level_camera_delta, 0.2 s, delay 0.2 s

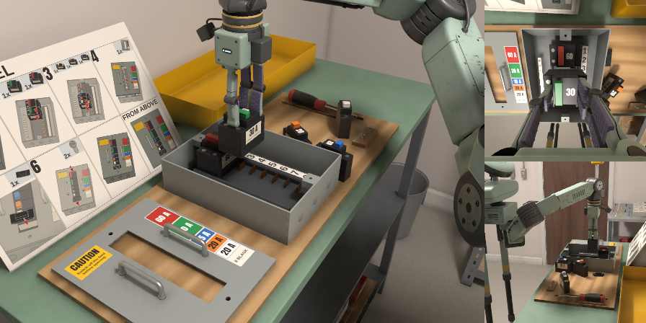R 0 374 710, 0 100 0, 56 0 83, 41. Base. Camera 548, 0 56 83, 100 0 0

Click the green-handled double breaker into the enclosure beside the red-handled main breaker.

R499545502500500500491 B500500500
